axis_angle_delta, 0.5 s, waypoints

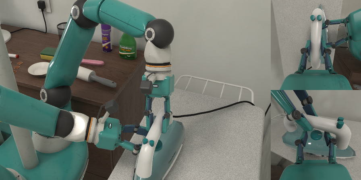R 476 26 971, 90 36 -26, 37 -93 0, 53. L 490 49 1012, 15 -37 -92, -99 -1 -16, 29. Camera 651 -506 1544, -30 75 -59, 93 37 0

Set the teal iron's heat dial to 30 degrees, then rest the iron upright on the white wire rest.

right position: 1.2 0.5 -0.1; rotation: 0.38 -0.92 0.00 1.0
left position: -0.1 0.0 -0.1; gripper: 0.0
